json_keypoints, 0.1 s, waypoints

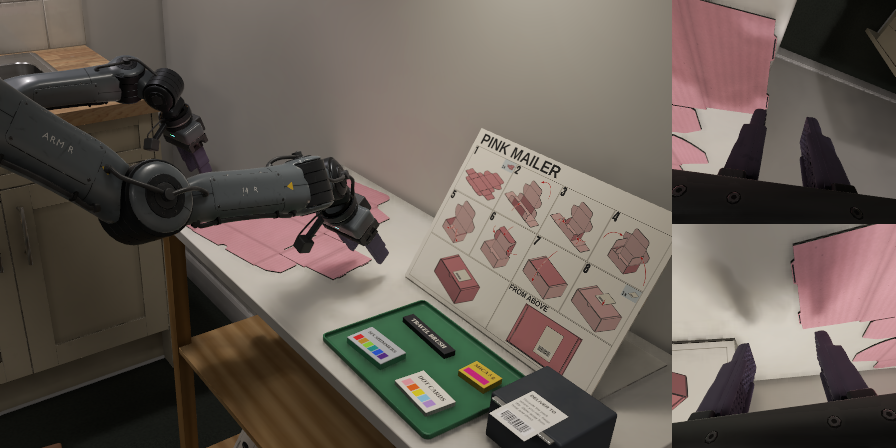R 745 -178 51, 58 11 -81, -19 98 -1, 57. L 651 323 51, 36 7 -93, -19 98 0, 34. Base. Camera -17 -1141 726, 52 72 -46, 82 -57 3
{"right": {"points": [675.9, -190.9, 148.4, 752.7, -215.8, 51.7, 738.1, -140.1, 51.3]}, "left": {"points": [607.0, 314.4, 162.1, 645.4, 349.3, 50.6, 655.9, 296.3, 50.7]}, "base": [0.0, 0.0, 0.000]}

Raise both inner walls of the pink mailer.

{"right": {"points": [675.6, -191.5, 139.1, 749.0, -196.1, 42.5, 741.7, -159.8, 42.4]}, "left": {"points": [605.7, 314.2, 151.9, 647.9, 333.1, 40.7, 651.7, 313.5, 40.6]}, "base": [0.0, 0.1, 0.000]}
